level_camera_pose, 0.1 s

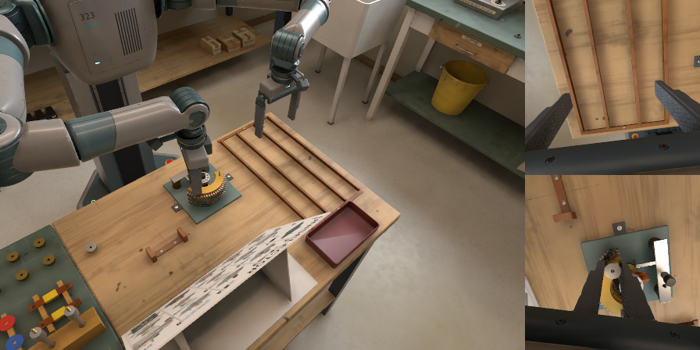R -115 736 583, 0 100 0, -37 0 93, 24. L 102 710 821, 0 100 0, -75 0 -66, 128. Base. Camera 821, 7 76 65, 100 -9 0
R471684396500600500463500593024 L526677455500600500425500434128 B500500500

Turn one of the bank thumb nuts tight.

R471684396500600500464500593016 L525677455
